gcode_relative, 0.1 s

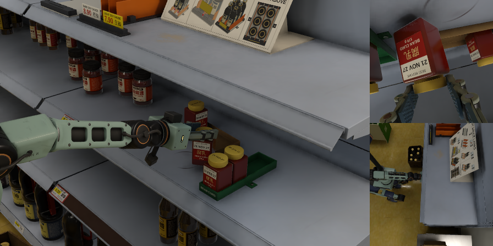R 662 8 123, 91 23 -34, -24 97 1, 49. Camera -69 -919 755, 52 72 -46, 81 -58 1

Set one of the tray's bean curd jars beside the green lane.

G91 G1 X-0.8 Y-0.2 Z-6.6 A-0.4 B0.3 C-0.4 S39.7
